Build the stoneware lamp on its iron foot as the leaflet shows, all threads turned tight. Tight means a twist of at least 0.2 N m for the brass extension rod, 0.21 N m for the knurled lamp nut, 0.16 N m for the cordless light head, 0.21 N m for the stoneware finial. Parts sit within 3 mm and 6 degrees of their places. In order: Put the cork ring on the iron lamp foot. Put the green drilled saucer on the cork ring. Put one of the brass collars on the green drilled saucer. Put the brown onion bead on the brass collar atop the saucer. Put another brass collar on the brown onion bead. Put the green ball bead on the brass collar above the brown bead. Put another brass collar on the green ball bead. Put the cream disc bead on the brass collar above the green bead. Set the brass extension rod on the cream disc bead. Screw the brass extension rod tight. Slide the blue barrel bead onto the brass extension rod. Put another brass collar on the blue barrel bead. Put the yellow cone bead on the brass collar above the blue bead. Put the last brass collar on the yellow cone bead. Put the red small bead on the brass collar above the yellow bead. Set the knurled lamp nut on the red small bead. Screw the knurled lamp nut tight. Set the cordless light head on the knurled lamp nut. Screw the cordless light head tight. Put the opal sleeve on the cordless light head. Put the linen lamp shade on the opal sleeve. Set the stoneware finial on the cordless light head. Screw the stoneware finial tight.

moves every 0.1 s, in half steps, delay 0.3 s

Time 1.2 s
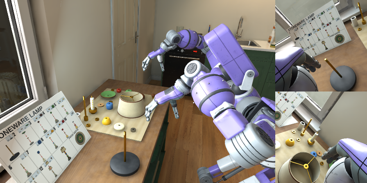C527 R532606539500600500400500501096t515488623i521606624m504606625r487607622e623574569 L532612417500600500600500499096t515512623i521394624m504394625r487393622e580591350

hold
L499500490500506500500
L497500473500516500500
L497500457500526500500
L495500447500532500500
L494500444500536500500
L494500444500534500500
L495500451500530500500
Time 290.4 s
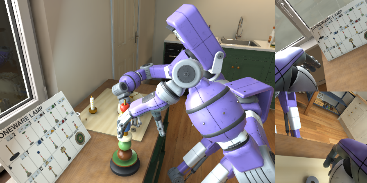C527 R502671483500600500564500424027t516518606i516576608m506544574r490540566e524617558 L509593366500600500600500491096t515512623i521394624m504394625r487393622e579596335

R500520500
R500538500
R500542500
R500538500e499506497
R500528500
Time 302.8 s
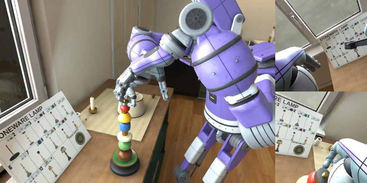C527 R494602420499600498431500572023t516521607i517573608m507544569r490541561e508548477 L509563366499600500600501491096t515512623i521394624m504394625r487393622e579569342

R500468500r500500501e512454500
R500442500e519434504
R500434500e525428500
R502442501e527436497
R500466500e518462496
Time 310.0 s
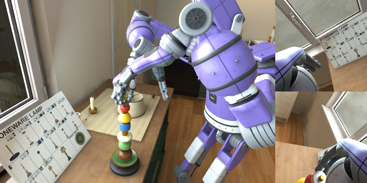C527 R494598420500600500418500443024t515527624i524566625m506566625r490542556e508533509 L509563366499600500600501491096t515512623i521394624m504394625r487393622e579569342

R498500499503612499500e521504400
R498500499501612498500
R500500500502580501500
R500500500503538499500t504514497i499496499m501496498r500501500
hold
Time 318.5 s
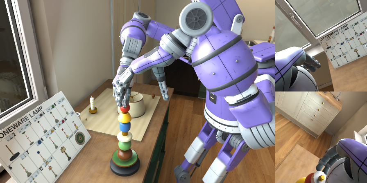C527 R494598420499600500474500403034t515522624i524571625m506571626r490541565e508538517 L509563366499600500600501491096t515512623i521394624m504394625r487393622e579569342

R500500500500398500500
R500500500500392500500e492528404
R498502499502392501500
R499500497502388501500
R501502498502398501500e520498383
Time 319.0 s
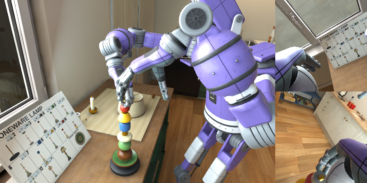C527 R494598421500600500554500416034t515522624i524571625m506571626r490541566e503554508 L509563366499600500600501491096t515512623i521394624m504394625r487393622e579569342

R502500501502442501500
hold
R499498502
hold
Rt500502500i500497500m500496500
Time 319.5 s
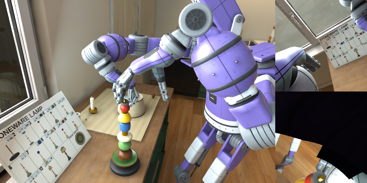C527 R494599420501600499599499488034t515522624i524571625m506571626r490541566e505556482 L509563366500600500600500491096t515512623i521394624m504394625r487393622e579570342

Rt500504500i500496500m500495500
Ri500496500m500494500
R499500502500504500500t500504500i500495500m500494499
R499500502500506500500t500499500i500495500m500500499
R497502501500510500500t501500500i500499500m500498499
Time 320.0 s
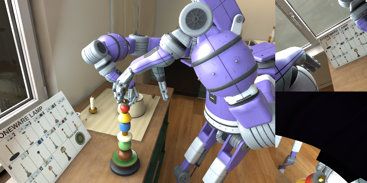C527 R494598420500600500599500489030t515524624i524569625m506568626r490541566e506556481 L509563366499600500600501491096t515512623i521394624m504394625r487393622e579569342

R498502499500524500500t501506499i499499499m500495498r500500499
R500502500500560500500t501512498i499495499m500492498r500500497
R499500502500594500500t501514496i499493498m500491497e485496606
R499500502500606500500t501513497m500493498r500500497
R499500502500608500500t502513497i499492498m500491498r500500497e501478608
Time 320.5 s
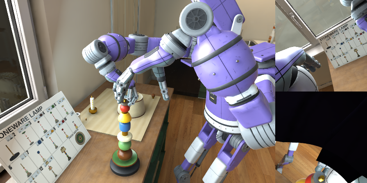C527 R494598420500600500598500479027t515525624i524566625m506567625r490541566e505556484 L509563366499600500600501491096t515512623i521394624m504394625r487393622e579570342

R500500500498608499500m499491497
R500500500498606499500r500500497e517442576
R500500500497594501500
R500500500497584501500m500493497r500501497e523428524
R500500500498578499500
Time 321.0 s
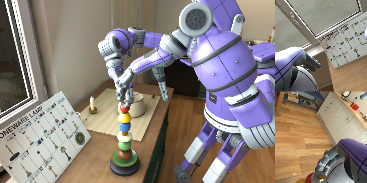C527 R494599420500600501539501408024t515526624i524566625m506566626r490541561e503552511 L509563366500600500600500491096t515512623i521394624m504394625r487393622e579570342

R500500500498574499500
R500500500500576500500r500501498e513456477
R500500500500582500500e501480469
R500500500500592500500
R500500500500602500500
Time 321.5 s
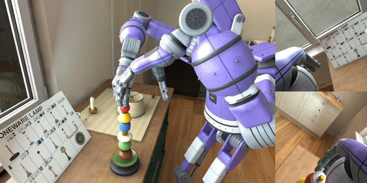C527 R494599420500600500462500408024t515526624i524565625m506565625r490542557e509533516 L509563366500600500600500491096t515512623i521394624m504394625r487393622e579569342

R499500497500606500500e513472407
R499500497500608500500
R498500499502610501500
R498500499502610501500e520502402
R498500499502612501500
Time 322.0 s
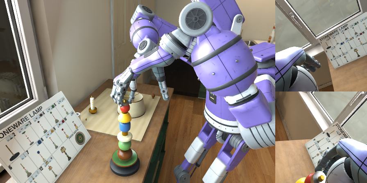C527 R493599420501600499404501472024t515526624i524565625m506565625r490543555e511527500 L509563366500600500600500491096t515512623i521394624m504394625r487393622e579569342

R500500500501600498500
R500500500501560498500t504515496i499495498m500494498
R501500498501520498500
hold
hold
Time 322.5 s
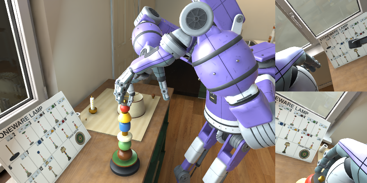C527 R493599420500600499425500566024t513525624i524564625m506565625r490543555e515529476 L509563366499600500600501491096t515512623i521394624m504394625r487393622e579569342

R498500499500498500500t502511498i499496499m500495499
R498500499500494500500t500503500i500499500m500498500e504490500
R498500499500490500500t500499500i500501500m500501500e503492504
R501500498501482498500t500499500e499494511
R500502500501446498500t500499500i500502500m500502500
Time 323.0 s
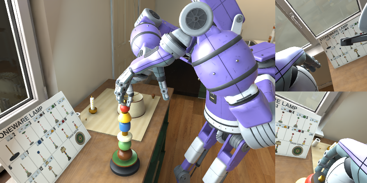C527 R493599420500600500431500572025t514526624i524565625m506565625r490543555e516530474 L509563366499600500600501491096t515512623i521394624m504394625r487393622e579569342

R498502499498410499500t500498500i500503500m500502500
R502500501498394499500t500497500i500503500m500503500e483484589
R503500502500390500500t500498499
R502500501500388500500t500499500i500502500m500502500r500499502e481508604
R502498501498390499500t501501500r500499505
